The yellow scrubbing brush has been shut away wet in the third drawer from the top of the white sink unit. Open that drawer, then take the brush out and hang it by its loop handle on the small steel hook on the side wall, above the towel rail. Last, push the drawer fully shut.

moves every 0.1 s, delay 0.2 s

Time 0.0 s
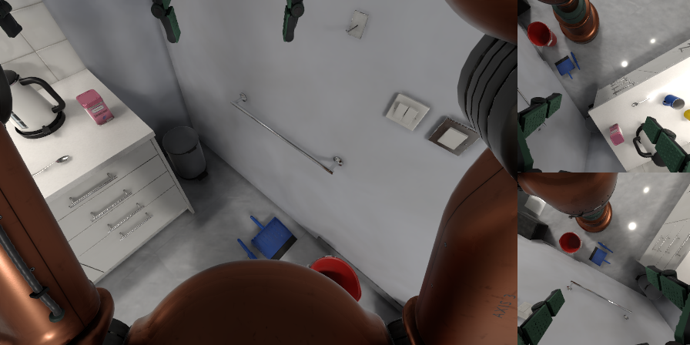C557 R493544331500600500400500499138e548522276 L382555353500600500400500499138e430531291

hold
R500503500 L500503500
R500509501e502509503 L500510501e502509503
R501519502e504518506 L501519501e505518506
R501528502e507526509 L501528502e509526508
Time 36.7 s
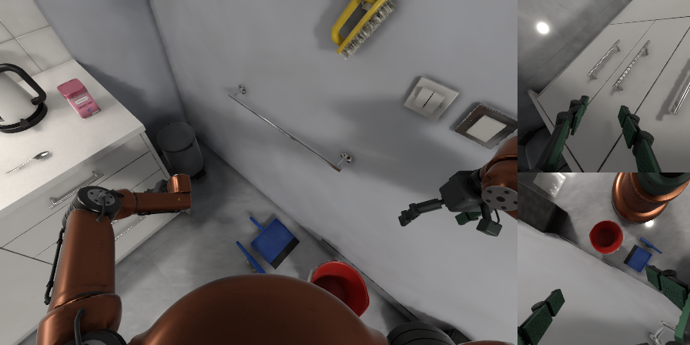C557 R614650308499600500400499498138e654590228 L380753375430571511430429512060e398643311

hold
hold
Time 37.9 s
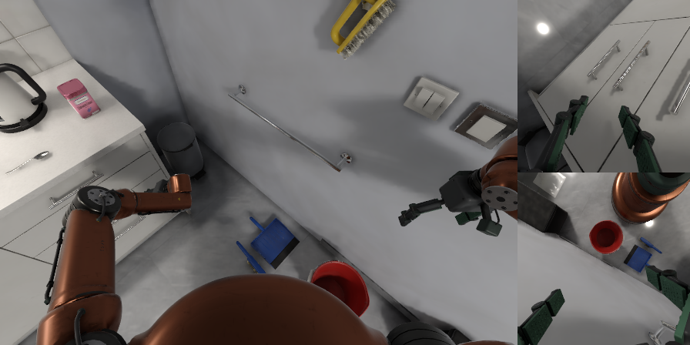C557 R614650308499600500400499498138e654590228 L380753375430571511430429512060e398642312

hold
hold
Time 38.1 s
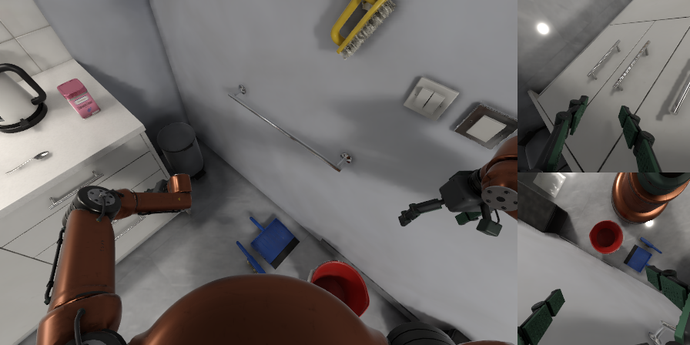C557 R614650308499600500400499498138e654590228 L380753375430571511430429512060e398642312

done
